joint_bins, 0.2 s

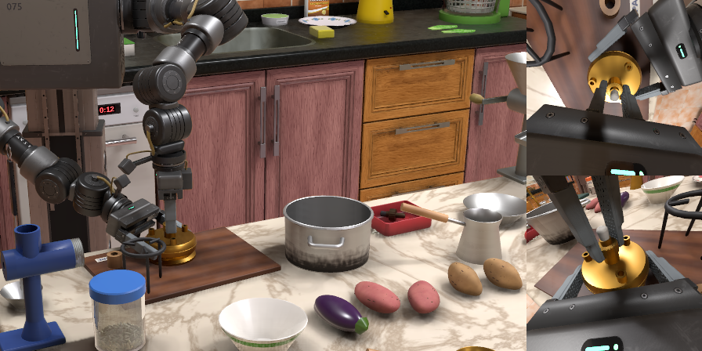R joints 62 -17 -116 46 13 -15 -93, 607 287 39, 55 77 -33, 81 -58 0, 105. L joints 100 25 -127 77 -60 16 -124, 609 292 81, 0 0 -100, -100 -5 0, 26. Torso joints 763. Camera 2256 311 759, -94 10 -33, 10 100 1

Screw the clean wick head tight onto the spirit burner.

128 128 128 128 128 128 128 220 128 128 128 128 128 128 128 0 128
